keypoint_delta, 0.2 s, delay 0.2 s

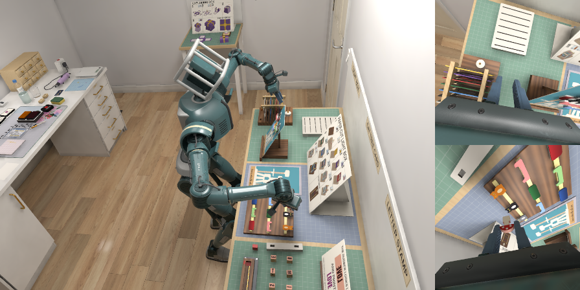R 153 1142 893, 18 93 33, -83 -4 56, 28. L 219 1069 1594, 39 92 -6, -17 0 -99, 24. Base. Camera 1283, -9 65 76, 99 13 0

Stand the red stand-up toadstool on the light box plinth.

R480460573495496508549497485 L500500500 B500500500
